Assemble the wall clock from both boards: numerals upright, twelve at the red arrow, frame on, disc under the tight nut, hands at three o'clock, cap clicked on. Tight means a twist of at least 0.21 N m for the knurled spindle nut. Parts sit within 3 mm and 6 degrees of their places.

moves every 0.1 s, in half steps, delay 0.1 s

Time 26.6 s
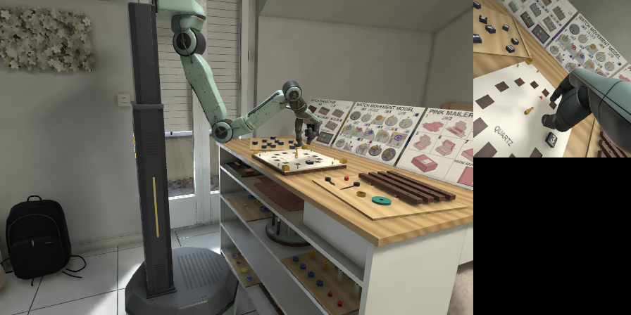C515 R577567579501600499574500567021t520528649i520585650m508552589r487549579e486554572

R485502618503454501500
R486504620503454501500
R487506617503454501500
R485510618503454501500
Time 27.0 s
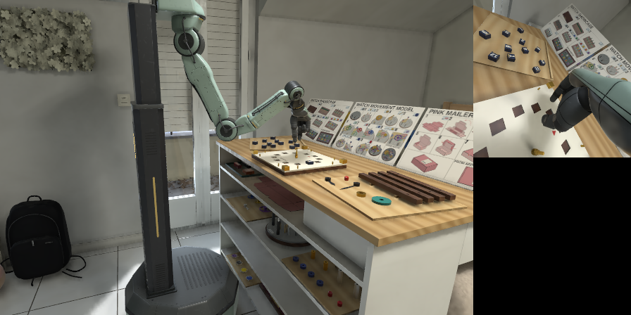C515 R574568605500600499546501589021t520528649i520585650m508552589r487549579e490553579

R485510618502454499500
R487510617502454499500
R487512617503454501500
R487512617503454501500
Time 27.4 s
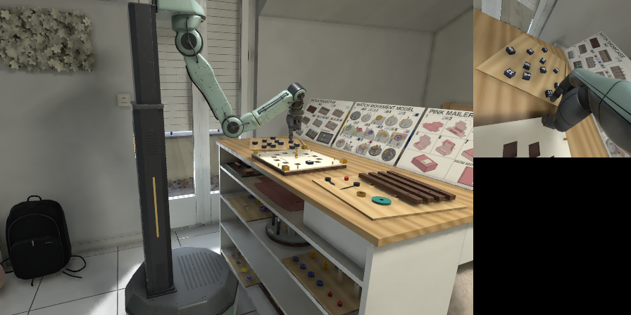C515 R571570631500600499513501599021t520528649i520585650m508552589r487549579e496550588

R487512617502454499500
R485512618502454499500
R485512618502454499500
R488514613502456499500
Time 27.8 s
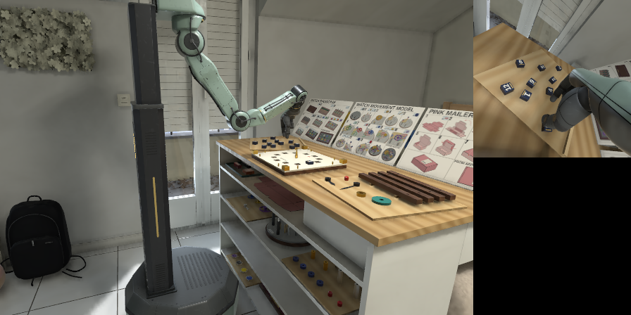C515 R568573656500600499478501598021t520528649i520585650m508552589r487549579e503544601

R488520602502460499500
R491526572503472501500
R494526542502484499500
R497520518
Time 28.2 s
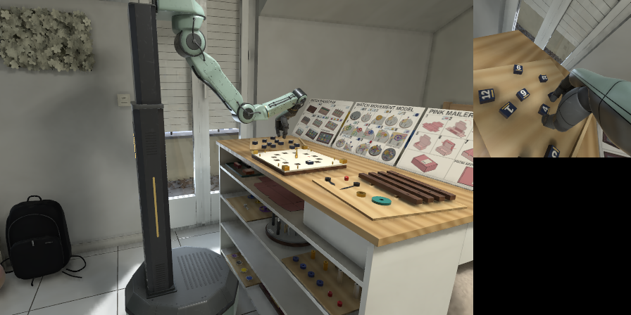C515 R566578673500600499457501590021t520528649i520585650m508552589r487549579e508537611

R499510504502498499500
R500506500
R500504500
hold
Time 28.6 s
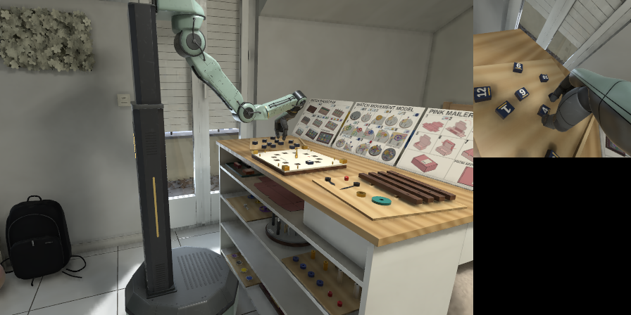C515 R566580673500600499456501590021t520528649i520585650m508552589r487549579e508537611

hold
hold
R502514499500498500500
R503530501t500502500i500499500
R503530501500498500500t499506500i500495500
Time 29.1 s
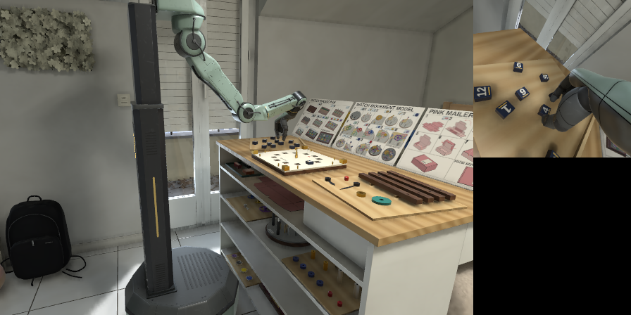C515 R566582673500600500455500590021t520528649i520585650m508552589r487549579e508537611

R500522500i501492500
R500512500t500505500
R499506498t500505500i500495500
Rt500505500i500496500
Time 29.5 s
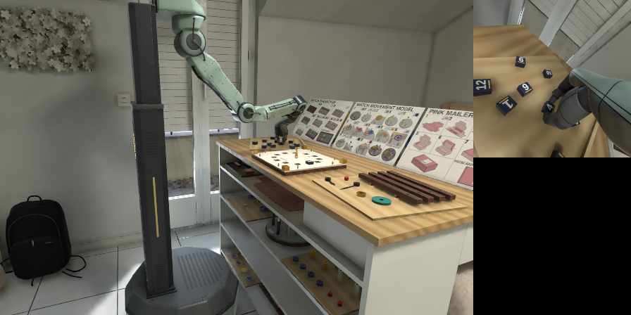C515 R566586673500600500455500589012t519534649i521578650m508552589r487549579e508537611

Rt500503499i500496499
Rt501507497i501491497m500500497r500500497
Rt501511496i502488496m500500496
R500496500r500500496
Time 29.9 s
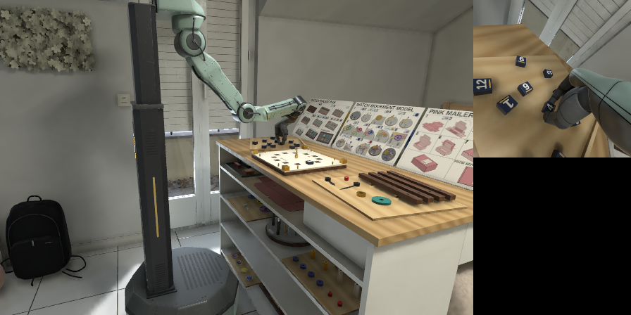C515 R566587673500600500455500589010t519535648i521576650m508553587r487549577e508538611

R500478500t501513497m500500496r500500497
R499460496500504500500i501489497m500500496r500500497
R500450475500520500500r500500497
R499450450500538500500m500500496r500501497
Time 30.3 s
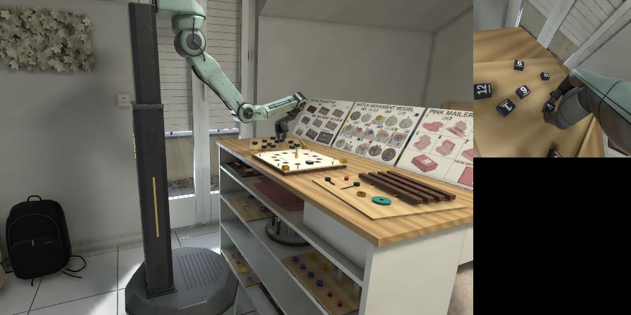C515 R566579671500600499461501592009t519536648i521576650m508553582r487549573e507539609

R501460430502552499500
R499470418501560502500m500500496r500501497
R499478412501566502500
R501484403500576500500m500501497r500501497
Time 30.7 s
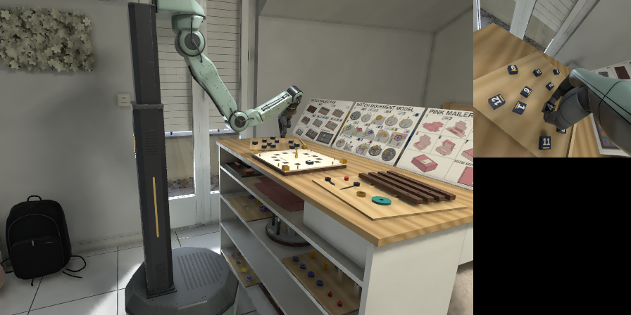C515 R566571654501600501504499600009t519536648i521576650m508553578r487550570e496549598

R501490392498584501500
R501490384498588501500
R500490380498592501500
R499490379498594501500
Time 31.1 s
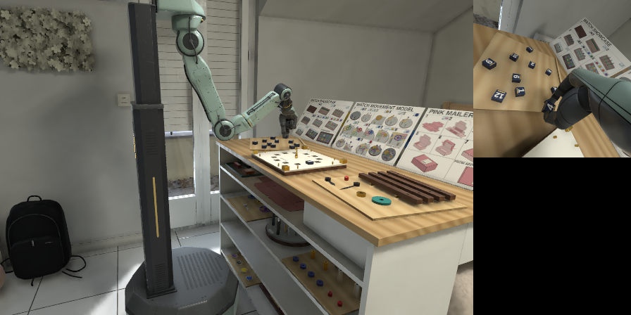C515 R566569630500600501564500577009t519536648i521576650m508554576r486551568e479557588

R501490378498594501500
R501488378498594501500
R501490378497594499500
R503494377496594499500
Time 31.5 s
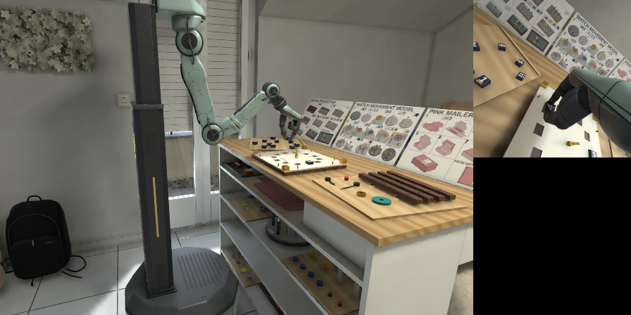C515 R566566603500600502599500516009t519536648i521576650m508554576r486551568e469560584

R502496375496594501500
R500498376496596501500
R501500378496596501500
R503502377496594501500
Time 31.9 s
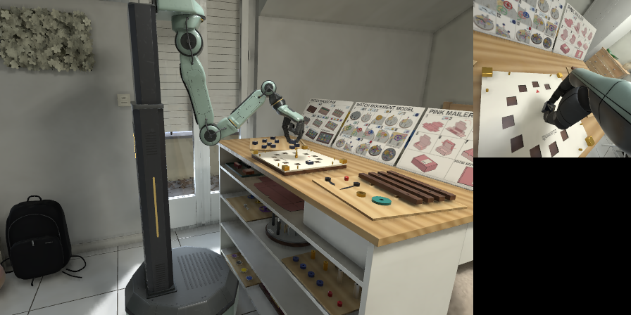C515 R566566577500600502585501447009t519536648i521576650m508554576r486551568e470560583

R502506382496590501500
R502526401496576501500
R499546425496558501500
R500550454496538499500
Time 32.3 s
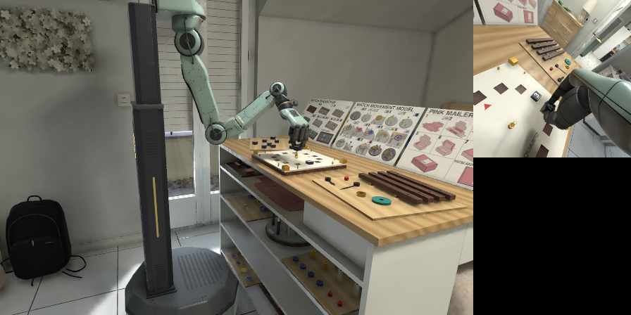C515 R567571555500600502543501410009t519536648i521576650m508554576r486551568e476558581

R501546477496520499500
R499532490
R499516496
R500506500
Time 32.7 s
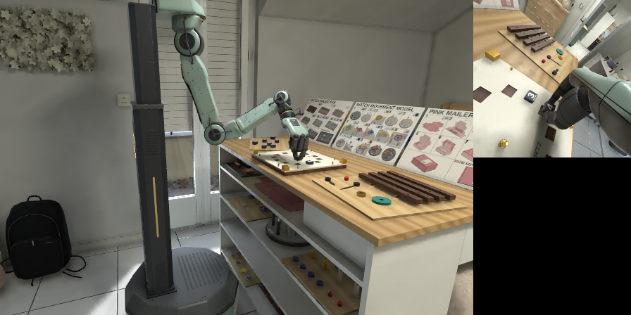C515 R567578552500600500535500406009t519536648i521576650m508554576r486551568e474559580

R500504500
hold
hold
hold
R501510504486502509500
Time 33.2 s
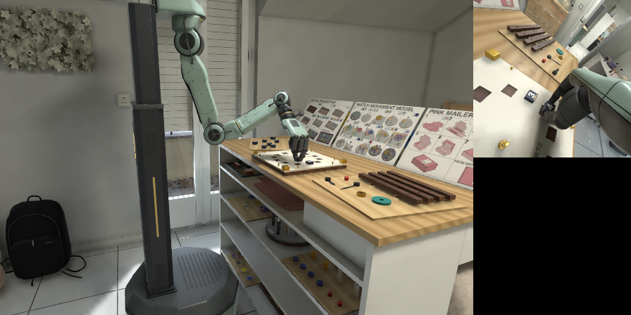C515 R567579552501600500535499406009t519536648i521576650m508554576r486551568e474559580

R504520507476504516500
R504518507481504512500
R501512504
R501506502504500499500
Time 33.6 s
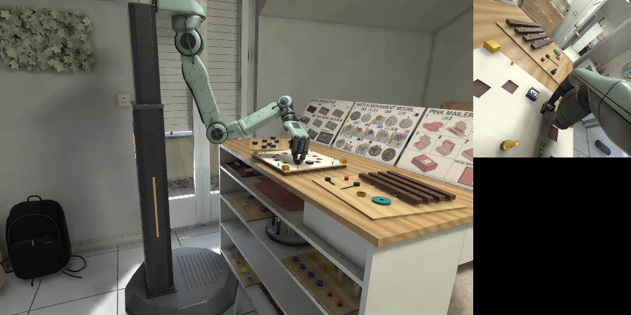C515 R567582552492599487533491406009t519536648i521576650m508554576r486551568e477558582

R500502500509500495500t501509498i501491498r500501500
R499502498513500494500t500503499i500497499r500501500
R497504497515500493500t500499500i500500499r500499500
R497504497511500494500i500501500r500499500
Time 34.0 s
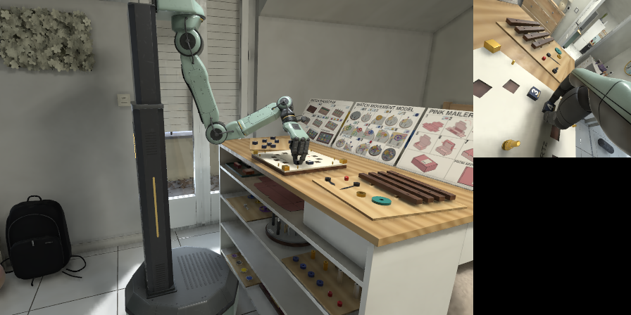C515 R567583552496600494533496406011t519536648i521577650m508554576r486552568e475559581

R499504496t501499500
R499504498502500499500i500501500
Rt500497500i499502500
Rt500493500i499506500m500499503r500499503
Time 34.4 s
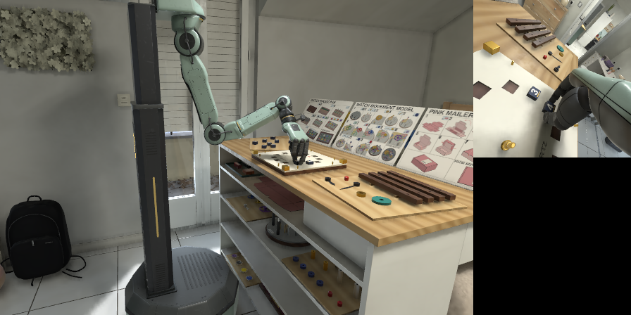C515 R567583552498600499533499406012t519535648i521578650m508554576r487551568e474559581

Rt501492500i499508500m500500505r500499506
Rt501492500i499508500m500497506r500499506
R500494500500500500500t501494501i499506501m500499508r500499507
R500474500501500497500t500497501m500500509r500499507
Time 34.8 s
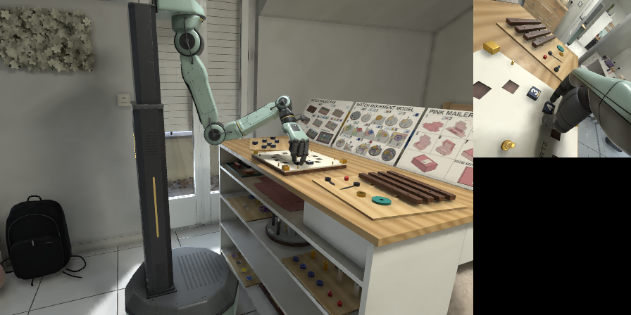C515 R567583552498600499533499406022t520527648i520586649m508552582r487549574e474559581

R501448508500500494500t500502500i500499500m500501506
R503430522498500494500t500509499i501492499m500501501r500500501
R509432548494500495500t500503500i501496500m500500501r500500501
R514456577494502495500t500503500i500496500m500500501r500500499
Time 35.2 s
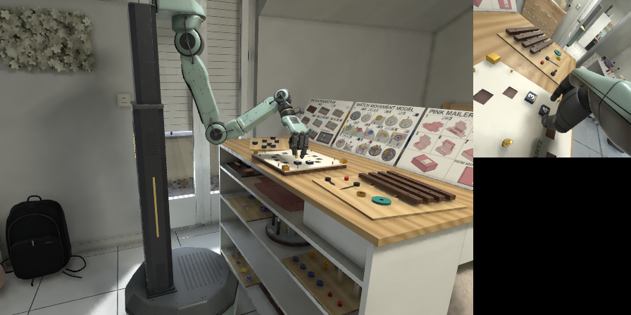C515 R567571555502600498533497406019t520530648i520584650m508552588r487548579e478558583

R520480603492502496500t500498500i500501500r500500501
R522494615492502496500t500498500
R522498621489502493500
R520502622484502490500
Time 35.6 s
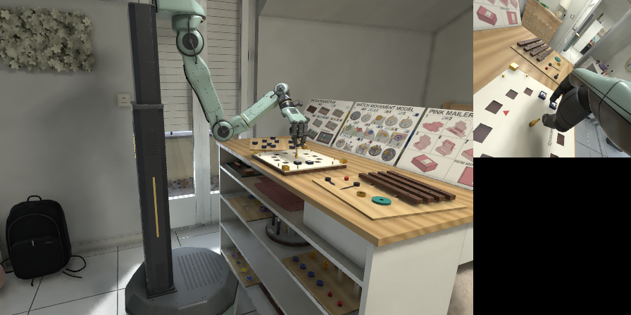C515 R572567578506599491531490405020t520529648i520584650m508552589r487548580e483556592

R522504621489496491500r500500499
R523506619502484499500
R524508616511482503500
R524510614515490500500
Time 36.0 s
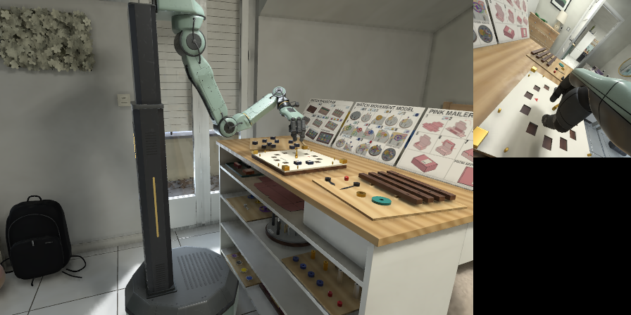C515 R576568604510599487536484408021t520528648i520584650m508552589r487548580e487552603

R522512615513498496500
R522514617
R524514616504500501500
R526512614506500506500
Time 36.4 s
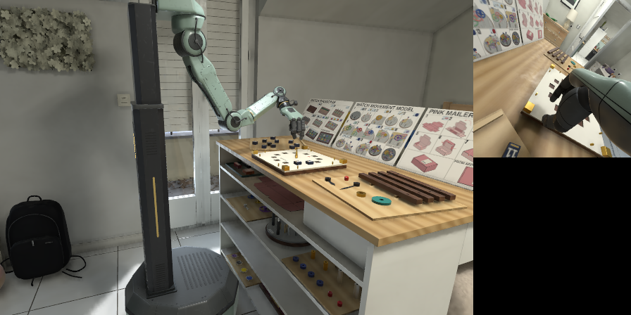C515 R581571630512599493537489408021t520528648i520584650m508552589r487548579e494545615

R523512604507504510500
R518512584509510508500
R516512569508514506500
R514514558506514506500
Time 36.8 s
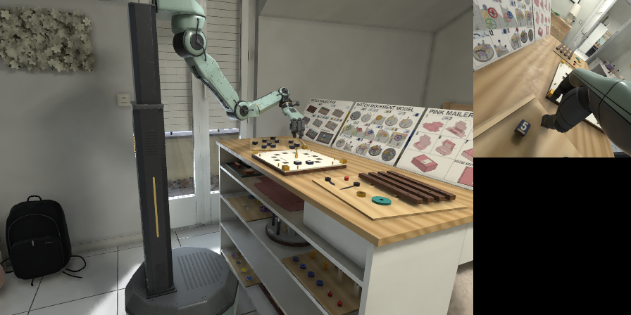C515 R585574652506600496533494406021t520528648i520584650m508552589r487548579e504531628

R513518546506508506500
R508524533507504508500
R505520515506500506500
R503510503
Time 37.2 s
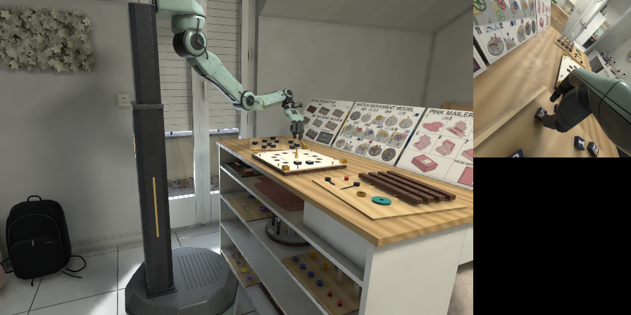C515 R587578661500600499527499404021t520528648i520584650m508552589r487548579e509522634

R500506500
hold
R500502500
hold
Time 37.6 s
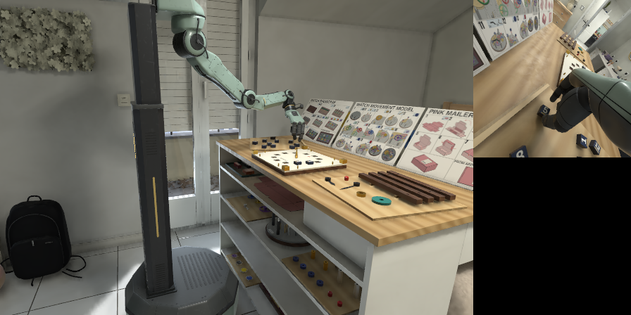C515 R588579661500600500528500404021t520528648i520584650m508552589r487548579e509522634

hold
hold
R497514499500504500500
R498530501t500501500i500499500
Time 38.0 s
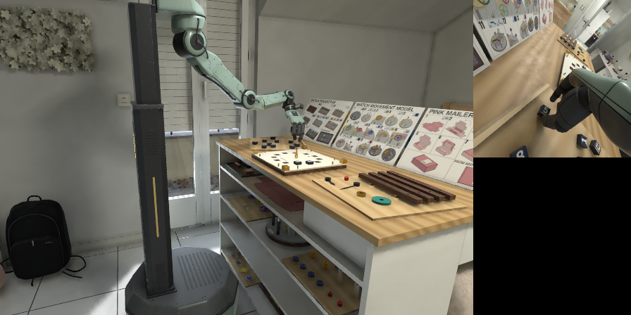C515 R587581661500600500527500404021t520528648i520584650m508552589r487548579e509522634

R500530500500504500500t500505500i500495500
R500522500500502500500t500508500i500492500
R500512500t500503500i500496500
R500506500t500504499i500496499m500500499r500500499
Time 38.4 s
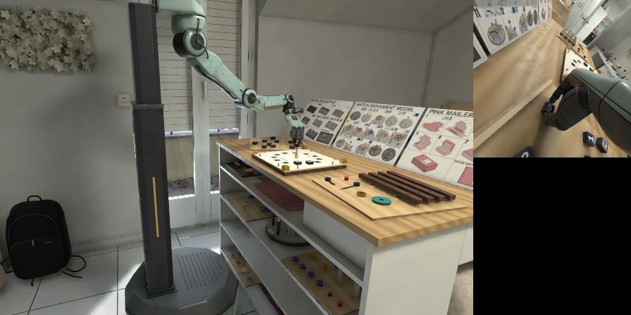C515 R587586661500600500525500403012t520534648i520578650m508552589r487548579e510521634

Rt500508498i501492498m500500497r500500497
Rt501512497i502488497m500500496r500500496
Rm500500496
Rm500500496r500500497
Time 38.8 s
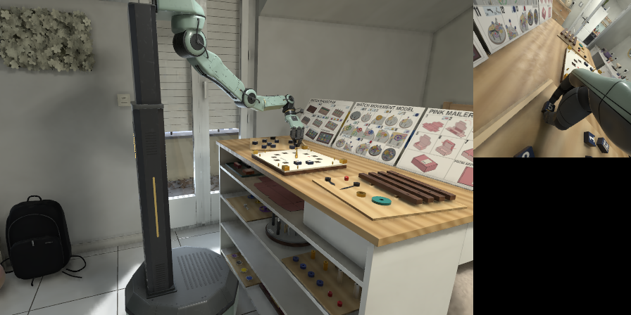C515 R587586661500600500525500403009t519536648i521576649m508552585r487548576e510521634

R500496500m500500496r500500497
R500478500m500500496r500500497
R499460496500498500500m500500496r500501497
R495458485500492500500
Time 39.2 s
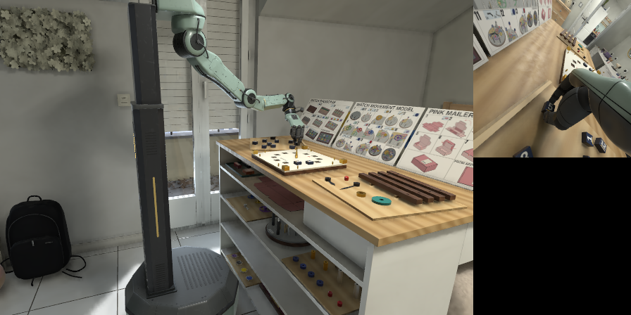C515 R587582661500600500526500403009t520536648i521576649m508552580r487549572e510522634

R491466471500486500500m500500497r500501497
R488470462502484499500
R485474454500482500500m500501498r500501498
R483478447498476501500
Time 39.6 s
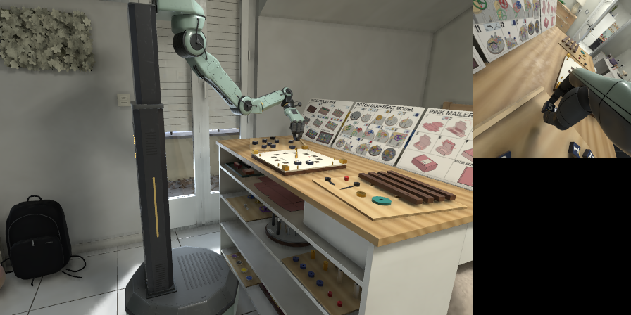C515 R585575653500600501537501407009t520536648i521576649m508553577r487550569e504533626

R479482442498474501500m500501499r500502499
R478482438498472501500
R478486429498468501500
R475490422498464501500
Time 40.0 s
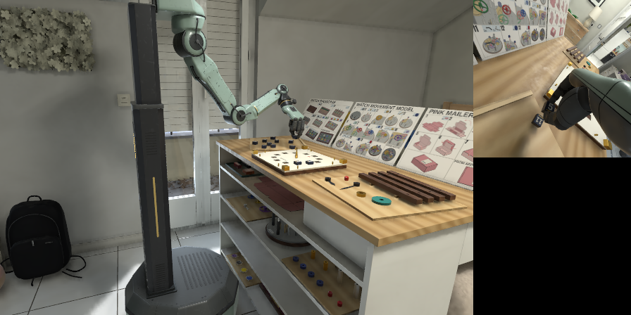C515 R580571640500600501557501418010t520536648i521576649m508554576r487552568e494544615

R473492414498462501500
R470490407498458501500
R468488401500456500500
R466488393500452500500
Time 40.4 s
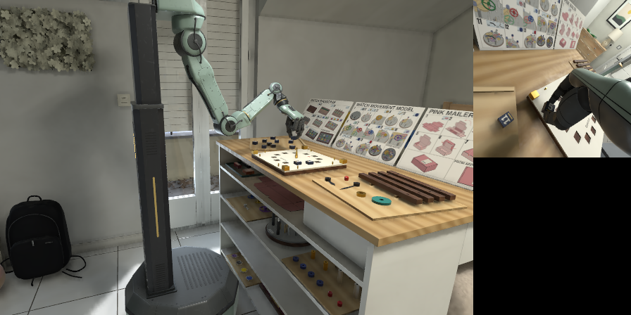C515 R574568620500600501580501440010t520536648i521576649m508554576r487552568e482555599

R464488388498450501500
R465490396498452501500
R468494405500456500500
R472496412500460500500
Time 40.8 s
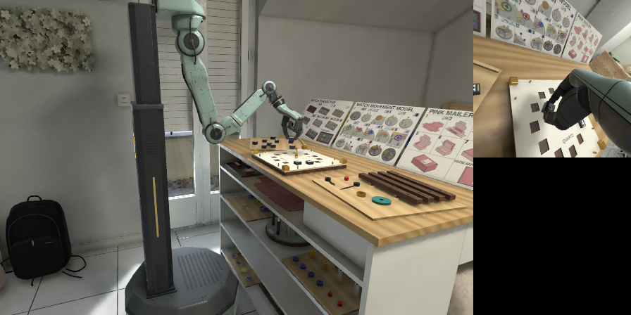C515 R566566597500600500596500473010t520536648i521576649m508554576r487552568e469560586

R473498416500462500500
R475500420498464501500t502511498
R475502420498466501500
R475502420500466500500
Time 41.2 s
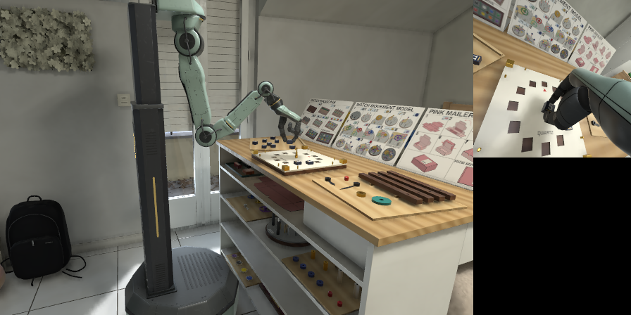C515 R561566579500600500600500501010t520536648i521576650m508554576r487552568e463561580

R473502421500464500500
R475514422498464501500
R479536427498466501500
R482550443501474502500
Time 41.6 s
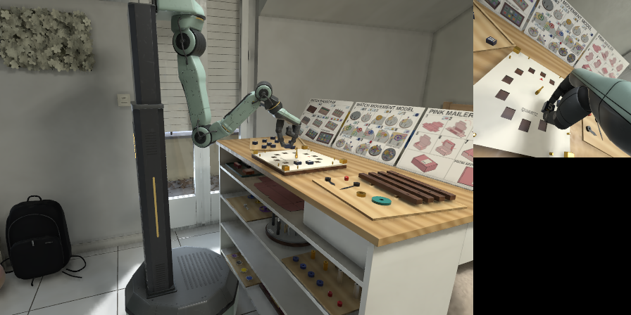C515 R555569562500600500596500528010t520536648i521576650m508554576r487552568e462561575

R487550466501486502500
R495538485498494501500
R499522496
R500510500
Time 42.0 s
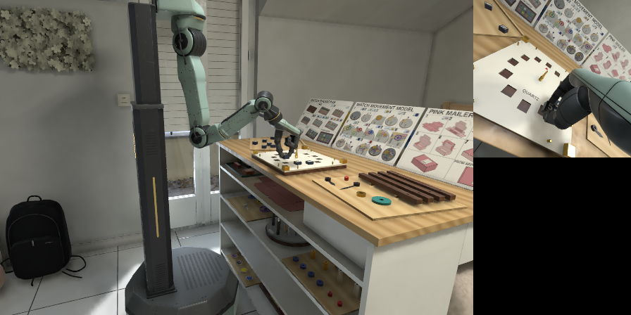C515 R554578557500600500594500535010t520536648i521576650m508554576r487552568e460562575

R500504500
hold
hold
R499512503494498487500
R497522503488496476500
